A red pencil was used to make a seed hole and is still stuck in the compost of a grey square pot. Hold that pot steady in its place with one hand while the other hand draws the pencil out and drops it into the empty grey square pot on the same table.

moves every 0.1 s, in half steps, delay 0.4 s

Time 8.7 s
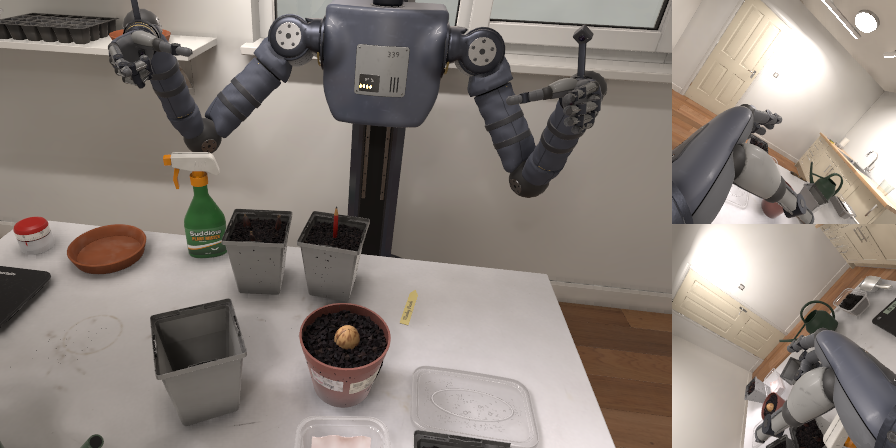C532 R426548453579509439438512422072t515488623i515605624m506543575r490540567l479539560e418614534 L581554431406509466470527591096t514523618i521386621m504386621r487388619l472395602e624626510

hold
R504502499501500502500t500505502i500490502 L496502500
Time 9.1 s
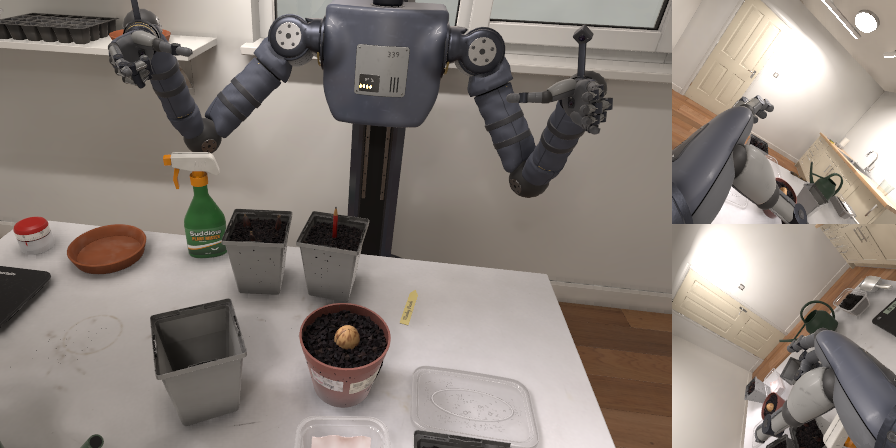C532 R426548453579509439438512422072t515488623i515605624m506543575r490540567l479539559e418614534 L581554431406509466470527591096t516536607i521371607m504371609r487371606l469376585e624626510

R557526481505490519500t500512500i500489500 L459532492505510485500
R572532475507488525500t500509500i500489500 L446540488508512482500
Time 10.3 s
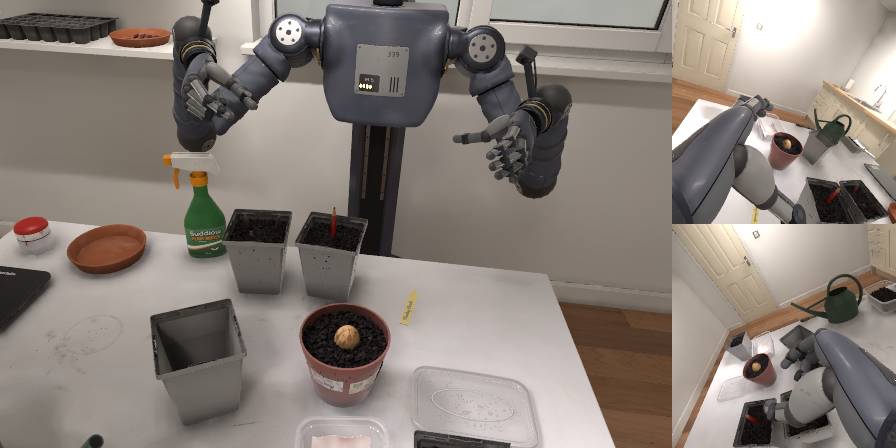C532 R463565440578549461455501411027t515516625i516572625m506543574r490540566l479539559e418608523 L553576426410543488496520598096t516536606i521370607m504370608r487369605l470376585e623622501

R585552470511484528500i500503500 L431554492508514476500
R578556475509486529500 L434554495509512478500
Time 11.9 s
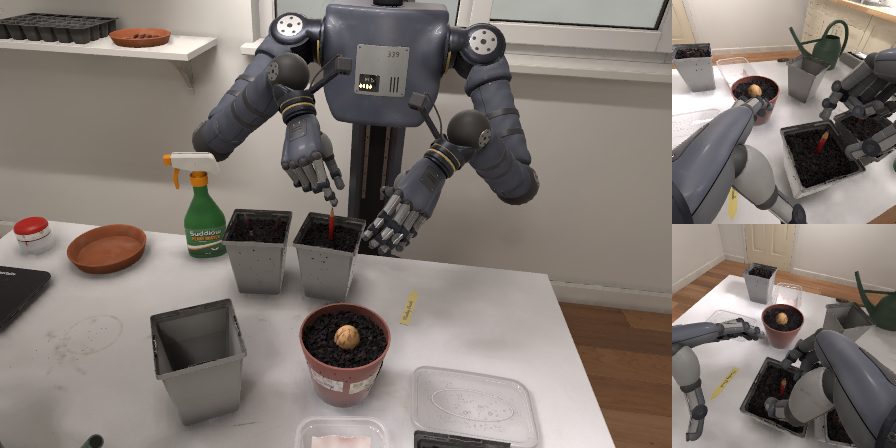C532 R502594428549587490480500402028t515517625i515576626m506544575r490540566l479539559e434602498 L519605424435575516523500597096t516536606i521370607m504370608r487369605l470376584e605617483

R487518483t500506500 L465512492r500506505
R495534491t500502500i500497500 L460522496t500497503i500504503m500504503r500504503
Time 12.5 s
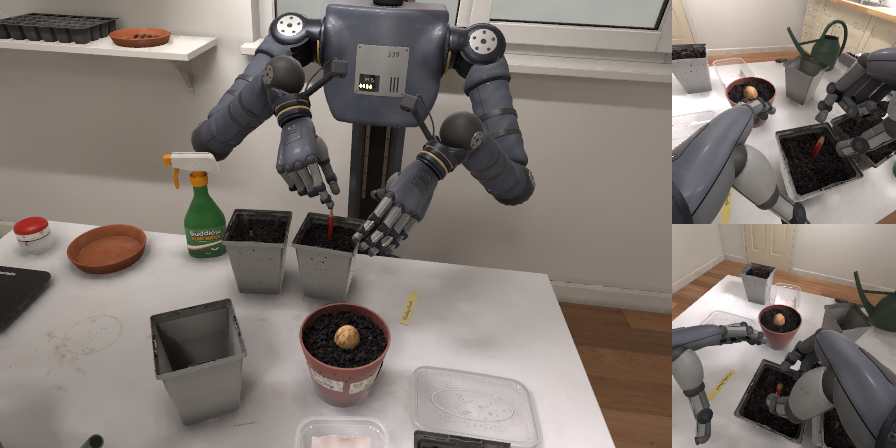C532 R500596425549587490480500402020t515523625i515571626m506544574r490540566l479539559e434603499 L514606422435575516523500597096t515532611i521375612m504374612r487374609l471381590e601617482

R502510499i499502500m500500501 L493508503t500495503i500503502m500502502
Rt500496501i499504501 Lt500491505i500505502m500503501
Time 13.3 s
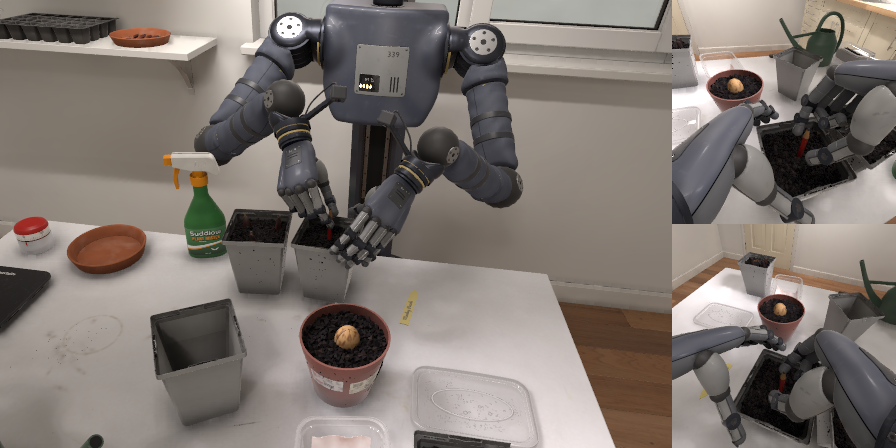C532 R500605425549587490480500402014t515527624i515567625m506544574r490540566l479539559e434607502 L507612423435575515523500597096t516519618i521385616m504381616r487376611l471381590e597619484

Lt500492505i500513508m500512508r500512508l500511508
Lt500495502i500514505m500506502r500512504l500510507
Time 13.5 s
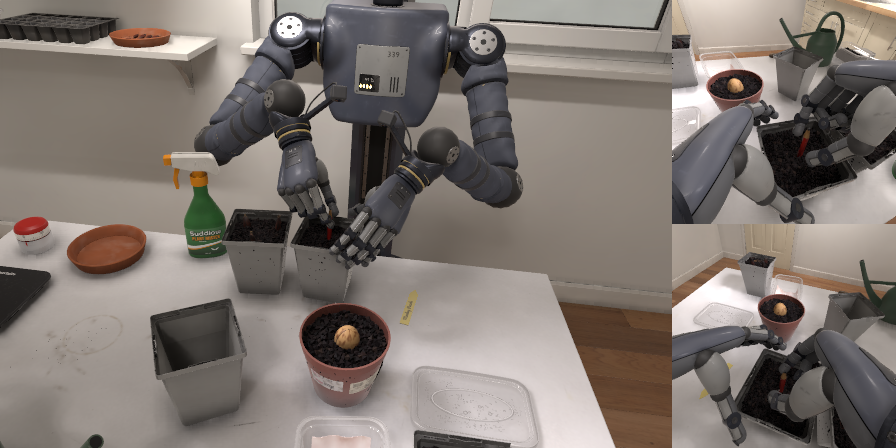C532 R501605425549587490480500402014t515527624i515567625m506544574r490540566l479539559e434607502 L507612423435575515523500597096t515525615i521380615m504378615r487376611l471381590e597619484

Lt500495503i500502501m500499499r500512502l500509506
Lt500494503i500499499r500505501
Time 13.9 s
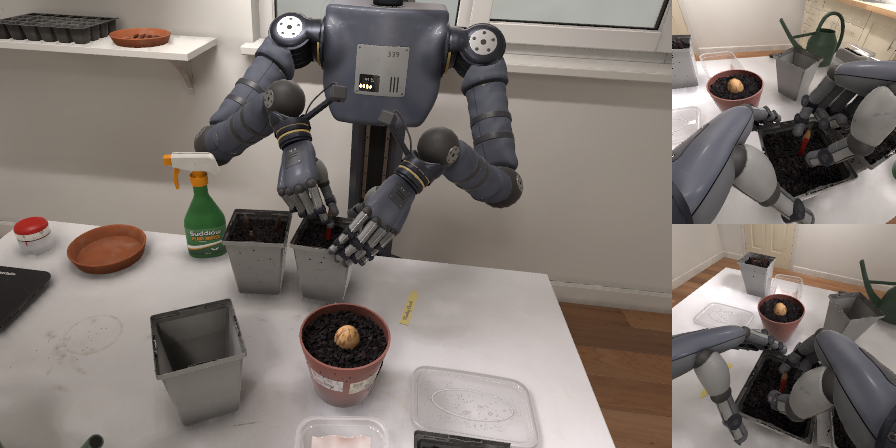C532 R500605425549587490480500402014t515527624i515567625m506544574r490540566l479539559e434607502 L507612423435575515523500597096t515519620i521389622m504387623r487389619l472392600e597619484

Lt500492501i499506502m500506502
Lt499491502i499507502
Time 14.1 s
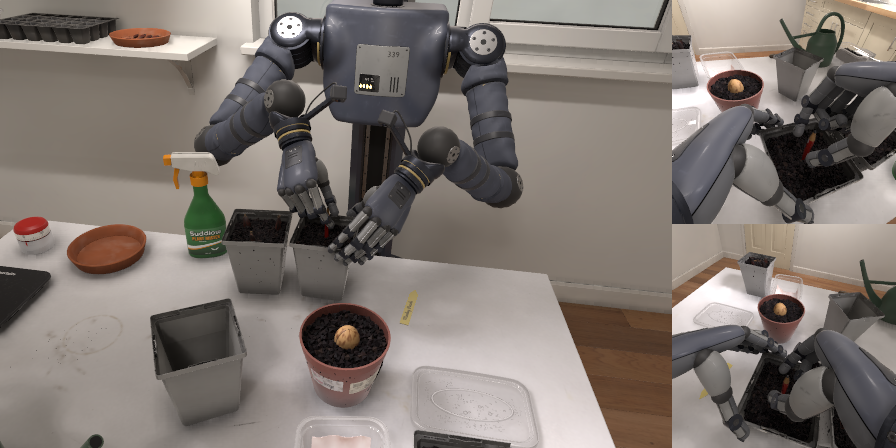C532 R500605425549587490480500402014t515527624i515567625m506544574r490540566l479539559e434607502 L507612423435574515523500597096t515517621i521394624m504391624r488394621l472397603e597619484

Lt499490502i499507502m500504501r500501500l500501500
Li499508503m500504501
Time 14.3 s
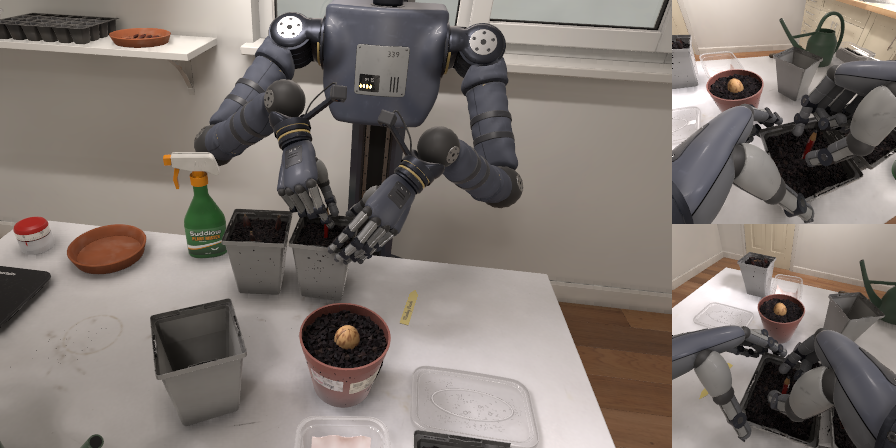C532 R500605425549587490480500402014t515527624i515567625m506544574r490540566l479539559e434607502 L507612423435575516523500597096t516515622i521391623m504387622r487397622l472401605e597619484

Lt500492502
hold
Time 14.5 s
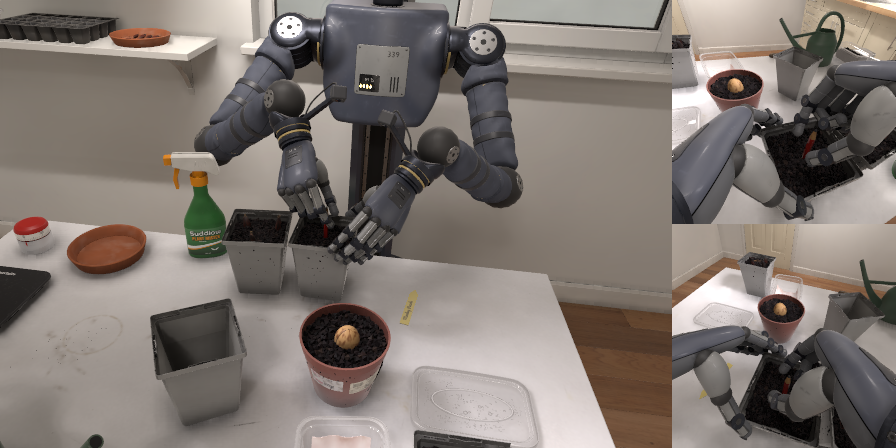C532 R500605425549587490480500402014t515527624i515567625m506544574r490540566l479539559e434607502 L507612423435575515523500597096t516514622i522392623m504391624r487397621l472398603e597619484

hold
hold
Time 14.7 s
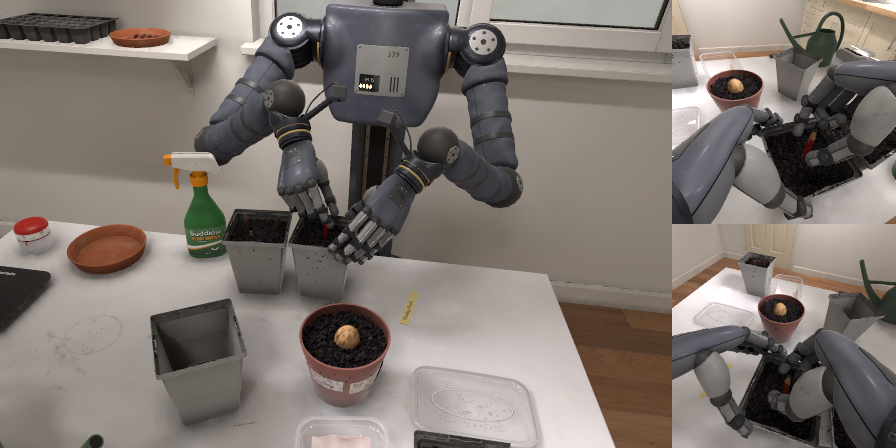C532 R500605425549587490480500402014t515527624i515567625m506544574r490540566l479539559e434607502 L507612423435575515523500597096t515512622i521393623m504392624r487397621l472398603e597619484

hold
Lt501491502i499506502
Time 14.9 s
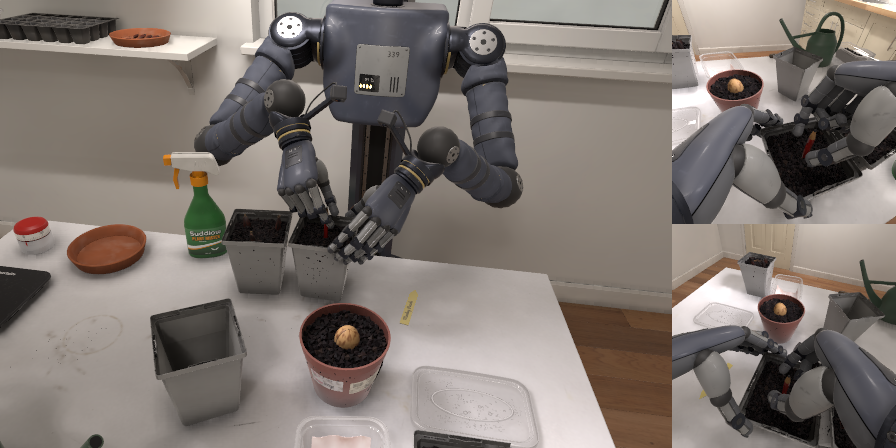C532 R501605425549587490480500402014t515527624i515567625m506544574r490540566l479539559e434607502 L507612423435574515523500597096t515512622i521393624m504392624r487397621l472399604e597619484

Rt500503500i500498500
R492500501t500505500i500496500
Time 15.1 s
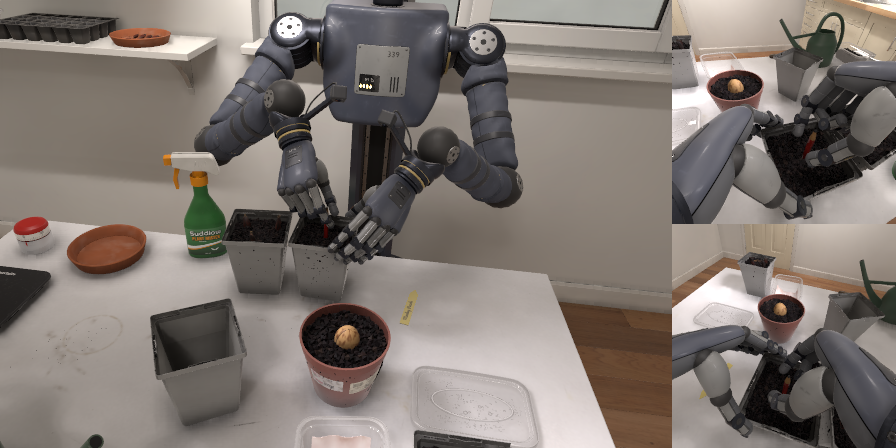C532 R500605425549587490480500402014t515527624i515567625m506544574r490540566l479539559e434607502 L507612423435574515523500597096t515512622i521393624m504392624r487397621l472399604e597619484

R484500504t500505500i500496500
R486500503t500505500i500495500
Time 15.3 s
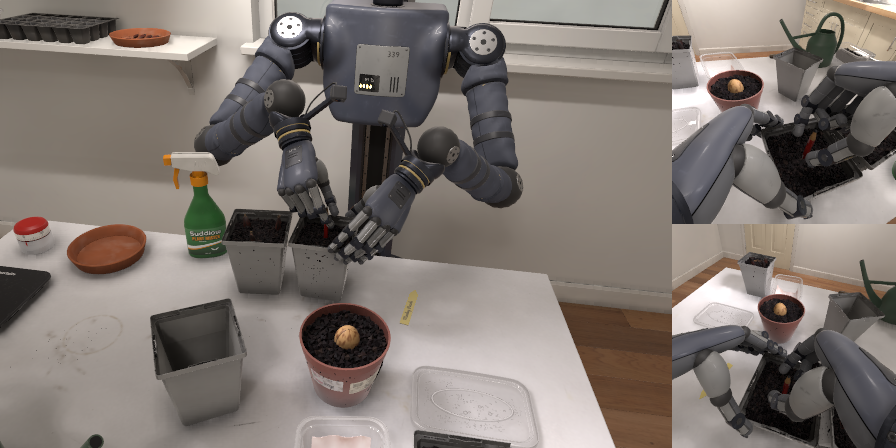C532 R501605425549587490480500402014t515527624i515567625m506544574r490540566l479539559e434607502 L507612423435574515523500597096t515512622i521393624m504392624r487398621l472399604e597619484

Rt500504500i500495500
Rt500504500i501495500
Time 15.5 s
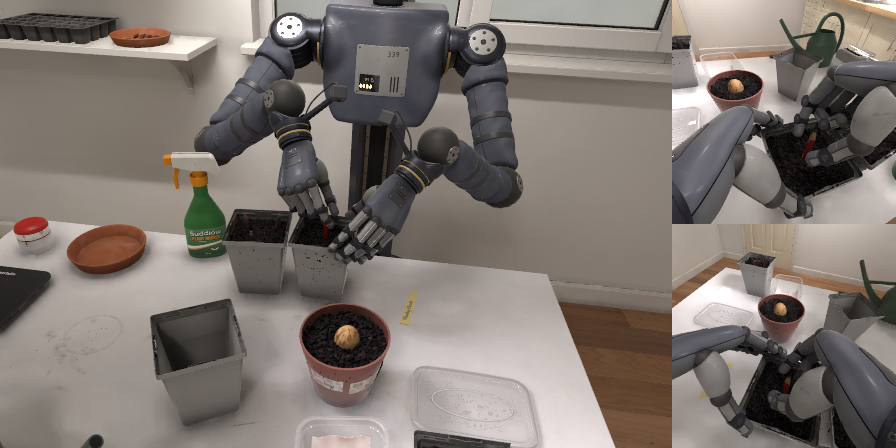C532 R501605425549587490480500402013t515527624i515567625m506544574r490540566l479539559e434607502 L507612423435574515523500597096t516512622i521393624m504392624r487397621l472399604e597619484

Rt500504500i501495500
Rt500504500i501495500
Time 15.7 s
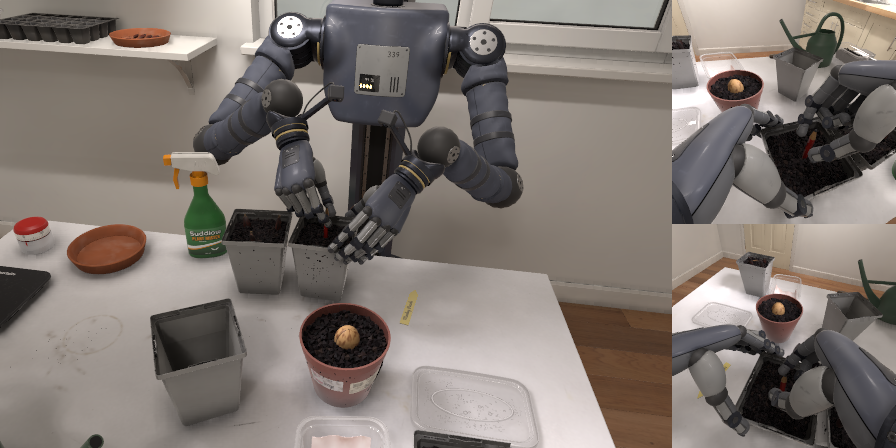C532 R499605425549587490480500402010t515530624i515565625m506543574r490540566l479539559e433607503 L507612423435574515523500597096t516512623i521393624m504392624r487397621l472399604e597619484

Rt499504500i500495500
Rt499505500i500495500
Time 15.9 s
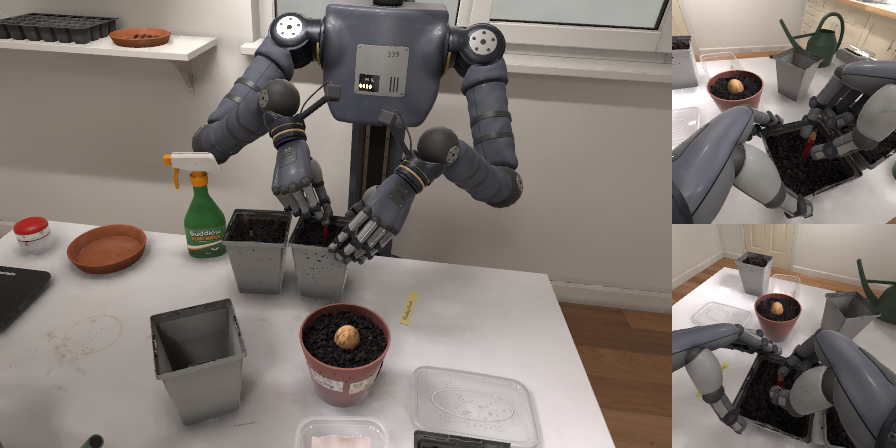C532 R498605425549587490480500402005t515533624i515561625m506544574r490540566l479539559e432607504 L507612423435575515523500597096t516511623i521393624m504392624r487397621l472399604e597619484

Rt500503499i500497499
R500492500t501507497i501493497m500500498r500500498l500500499
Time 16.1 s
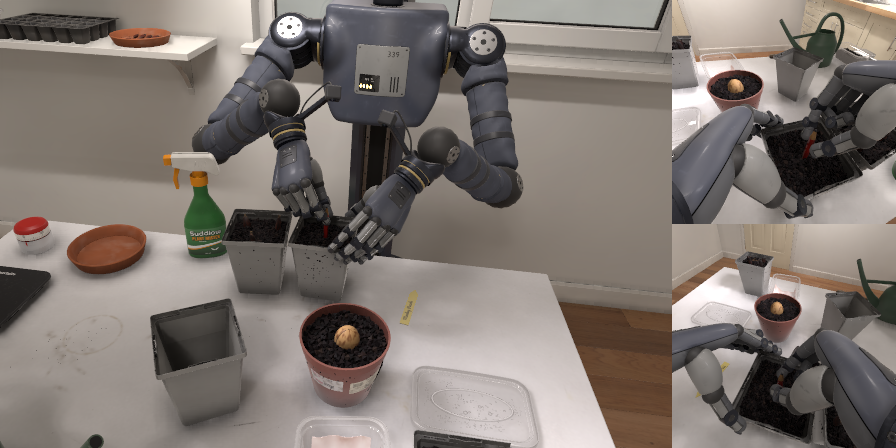C532 R498605425549587490480500402002t515535624i516559625m506544574r490540566l479539559e432607504 L507612423435574515523500597096t516511622i521393624m504392624r487398621l472399604e597619484

R500480500t502511495i502489495m500500497r500500497l500500497
R500462500l501500497
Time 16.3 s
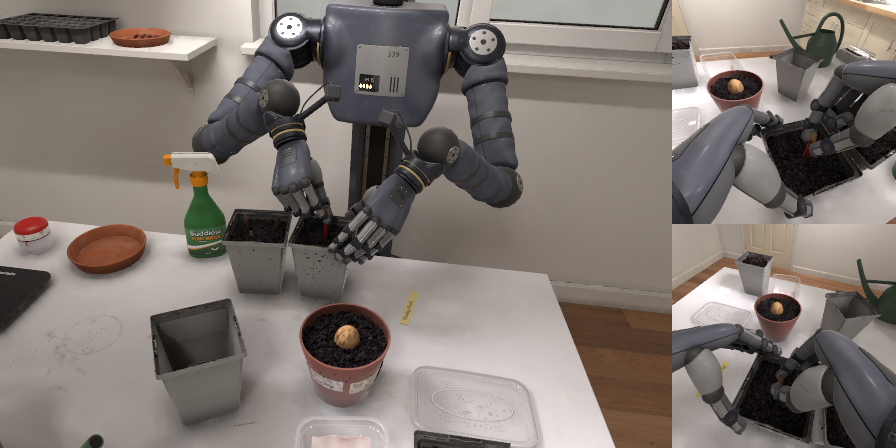C532 R498605425549587490480500402000t515537625i516556626m506544574r490540566l479539559e432607504 L507612423435574515523500597096t516511622i521393624m504392624r487397621l472399604e597619484

R500448500t501511496i502489496m500500497r500500497
R500432500m500500497r500500497l501501498
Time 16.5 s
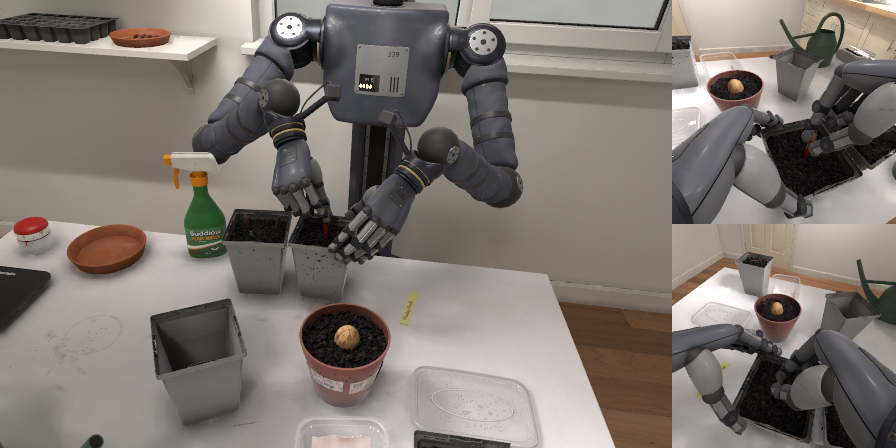C532 R498605425549587490480500402000t515537625i516556626m506544574r490540566l479539559e432607504 L507612423435574515523500597096t516511622i521393624m504392624r487397621l472399604e597619484

R502420499m500500497l500500498
R502414499m500500497r500500497l500500498
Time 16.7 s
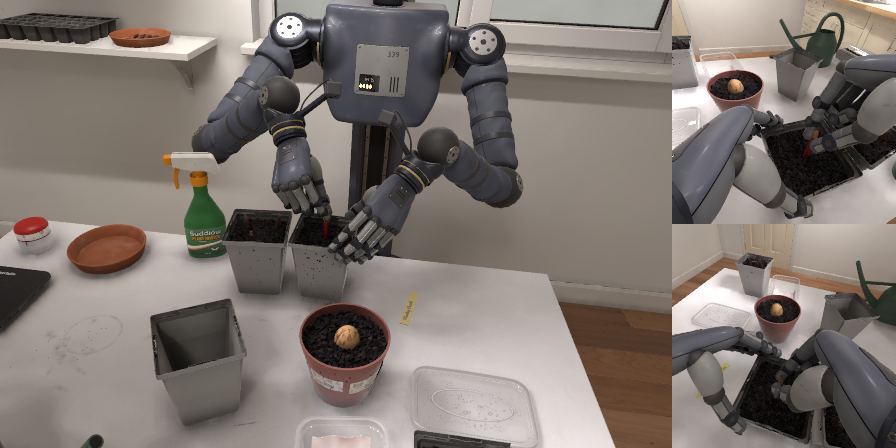C532 R498603425549587490480500402000t515538624i516555625m506544573r490540565l479539558e432606503 L507612423435574515523500597096t516512622i521393624m504392624r487398621l472399604e597619484

R500412500m500500497r500500497l500500498
R495412491500506500500
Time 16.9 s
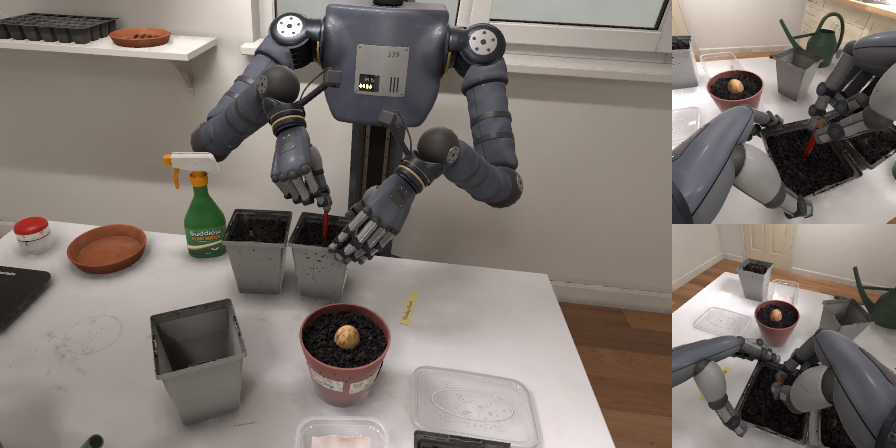C532 R498597425549587490480500402000t515538624i516555625m506544571r490540563l479539556e433603500 L507612423435574515523500597096t516512622i521393624m504392624r487398621l472399604e597619484

R485414478500516500500t502511497m500500497r500501497l500501498
R469430452500524500500
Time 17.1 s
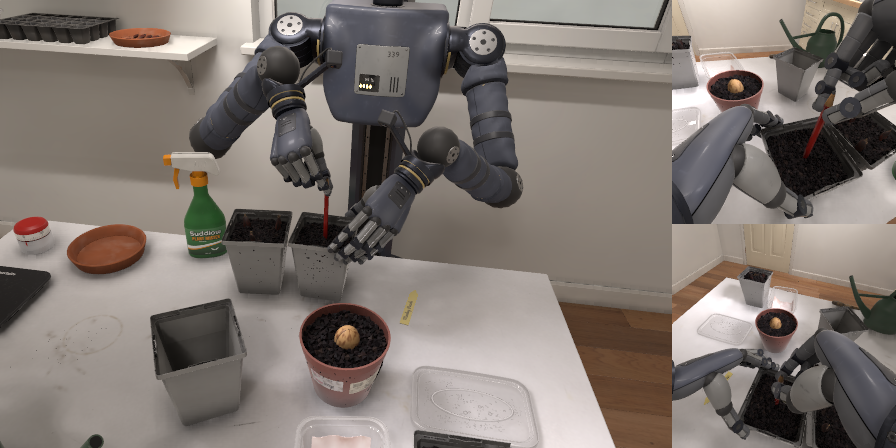C532 R498591425549587490480500402000t515538624i516555625m506544570r490540562l479540555e434599496 L507612423435574515523500597096t516512622i521393624m504392624r487398621l472399604e597619484

R452452428497528499500 Lt500491502i499505502
R443472417497530499500m500501498r499501499l500501499
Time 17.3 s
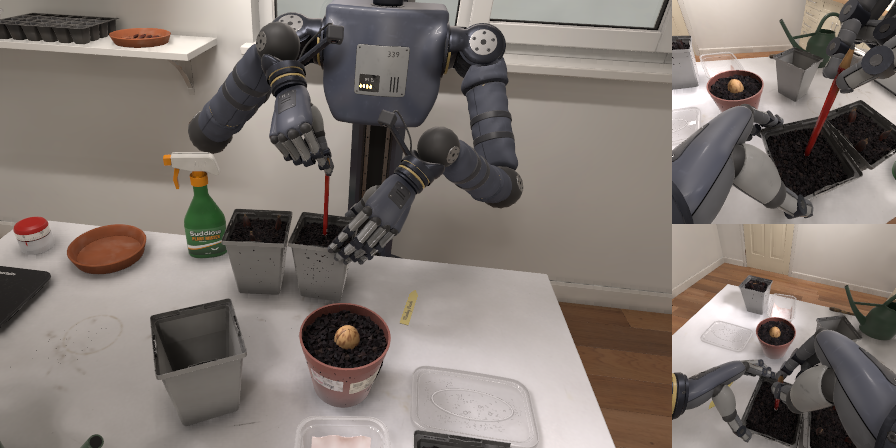C532 R498579425549587490480500402000t515538624i516555625m506544568r490540560l479540554e435593492 L507612423435574515523500597096t516512622i521393624m504392624r487398621l472399604e597619484

R441484411499530498500
R440492409499530498500e508464486
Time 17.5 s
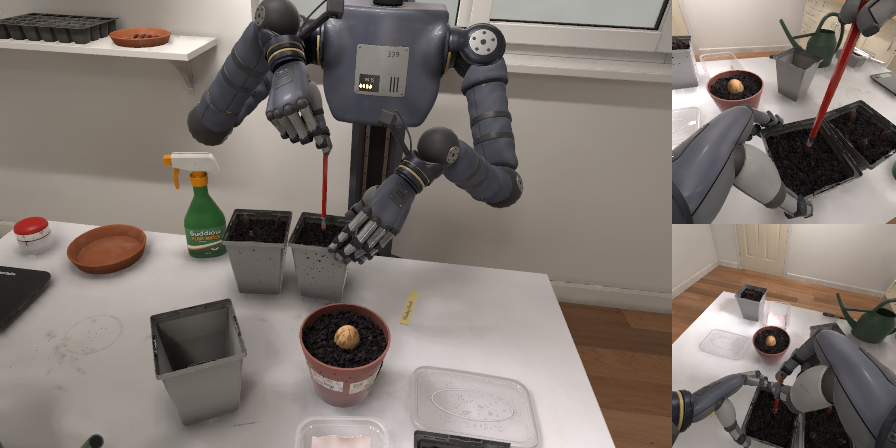C532 R497570423548587488475500403000t515538624i516555625m506544566r490540558l479540553e436587488 L507612423435574515523500597096t516512622i521393624m504392624r487398621l472399604e597619484

R440500409497532499500m500500499r500502499
R440506409496532500500
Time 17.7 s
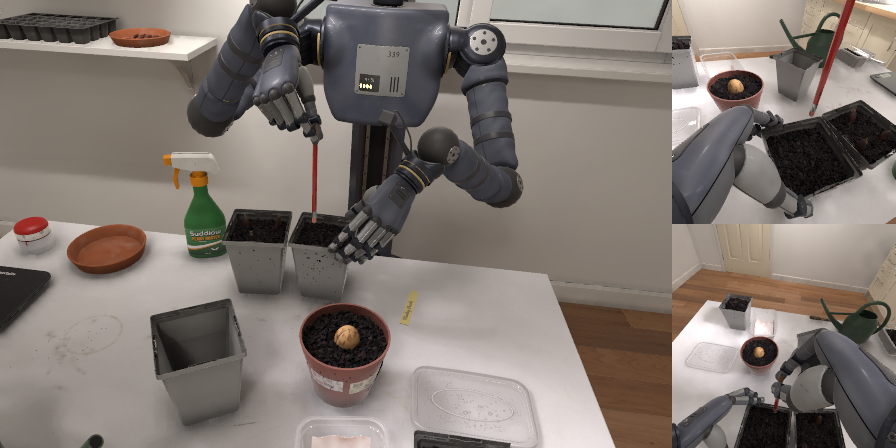C532 R492564415547586482465500406000t515538624i516555625m506544565r490541557l479541552e438581485 L507612423435574515523500597096t516512622i521393624m504392624r487397621l472399604e597619484

R440510409497532499500
R440512409497532499500
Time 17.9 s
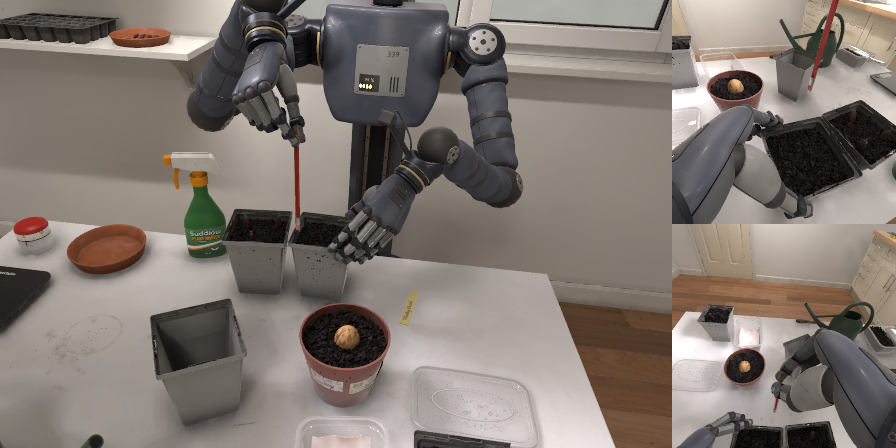C532 R487562408546586478457500410000t515538624i516555625m506545564r490541557l478541552e439578483 L507612423435575515523500597096t516512622i521393624m504392624r487397621l472399604e597619484

R443516410496532500500
R449520421496528500500
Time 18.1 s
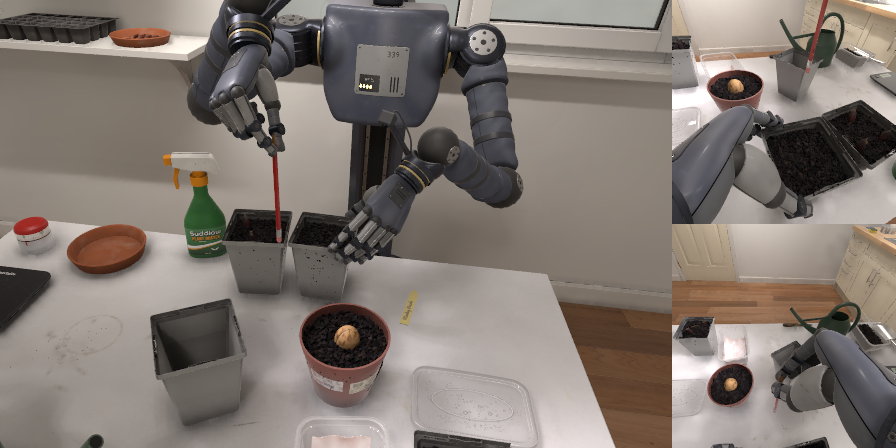C532 R478561395543586472445500417000t515538624i516555625m506545563r490542556l478542551e440574482 L507612423435574515523500597096t516512622i522393624m504392624r487398621l472399604e597620484

R458520433497522499500
R468518450498518501500
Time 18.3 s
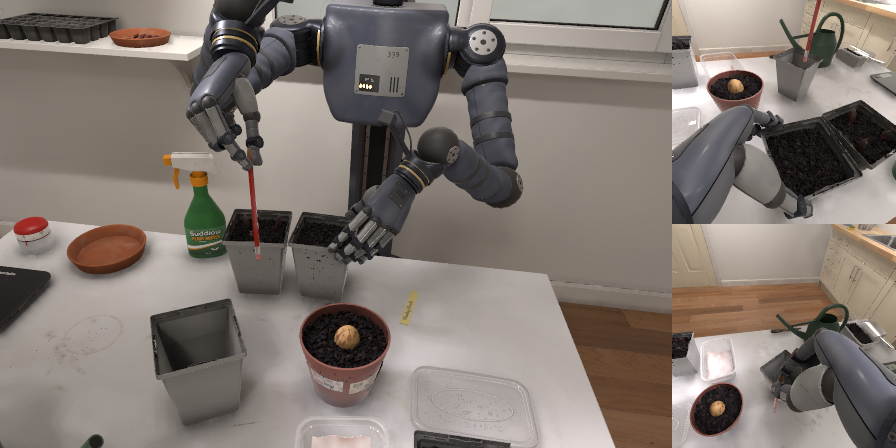C532 R471562385540585467435501424000t515538624i516555625m506545563r490543556l478542551e443570480 L507612423435575515523500597096t516512622i522393624m504392624r487398621l472399604e597619484

R479514467498514501500
R489508483
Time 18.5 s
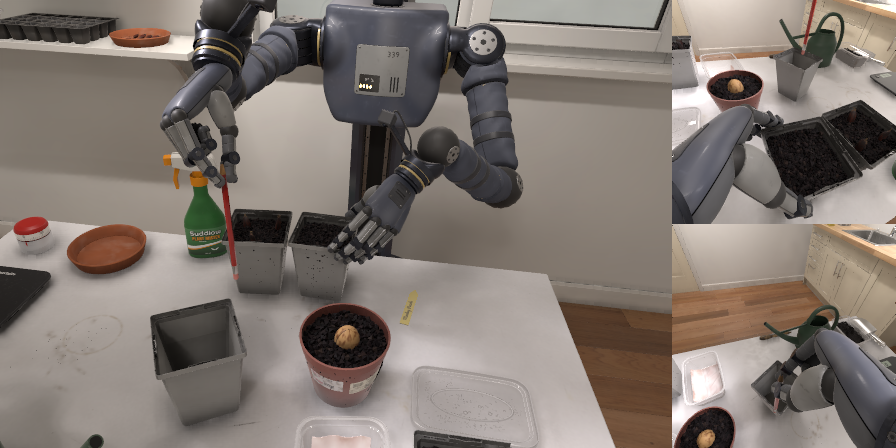C532 R465564375536585462427500432000t515538624i516555625m506545563r490543556l478542551e448566477 L507612423435575515523500597096t516512622i522393624m504392624r487398621l472399604e597619484

R495504493
hold
